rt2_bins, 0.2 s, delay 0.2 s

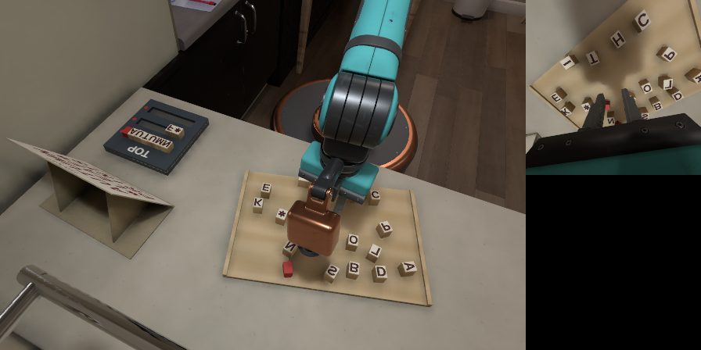R 702 -117 856, 0 -1 -100, 36 93 -1, 30. Camera 1045 -190 1363, -61 -8 -79, -15 99 2

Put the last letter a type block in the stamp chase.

0 146 164 126 128 127 166 186
